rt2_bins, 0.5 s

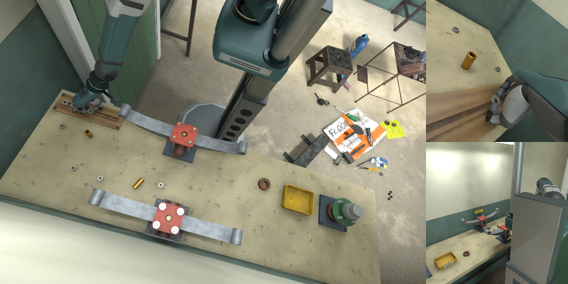R 546 394 9, 0 0 -100, 79 61 0, 10, tips 17 29 106, 18 64 108, 6 43 74. Base. Camera 112 741 866, -9 -41 -91, -95 -24 21

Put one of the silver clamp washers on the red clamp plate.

0 127 128 127 128 128 128 255 129 131 126 129 124 126 128 128 126 128 128 128
